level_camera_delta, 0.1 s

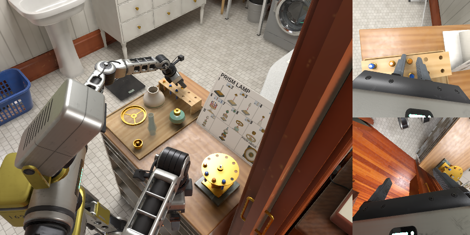R -8 752 344, 0 100 0, -5 0 100, 110. L 29 1041 1151, 48 85 22, 42 0 -91, 28. Base. Camera 1151, 0 75 66, 100 0 0

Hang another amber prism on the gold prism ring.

R500500500 L500511500 B500500500
